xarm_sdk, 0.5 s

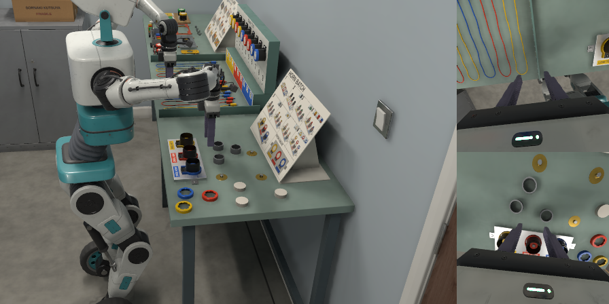R 392 -191 80, 0 1 -100, -14 -99 -1, 58. L 330 194 131, 0 0 -100, -13 -99 0, 60. Base. Camera -80 -1683 937, 30 81 -50, 95 -32 5
right.set_servo_cartesian([392.1, -191.2, 79.6, -179.6, 0.2, -7.9])
right.set_gripper_position(386)
left.set_servo_cartesian([330.2, 194.4, 131.4, -180.0, 0.2, -7.5])
left.set_gripper_position(400)
base.move(0.0, 0.0, 0.0)

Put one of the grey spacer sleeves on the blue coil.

right.set_servo_cartesian([419.2, -230.5, 59.4, -179.9, -0.1, -7.9])
left.set_servo_cartesian([330.2, 194.4, 131.3, -180.0, 0.2, -7.5])
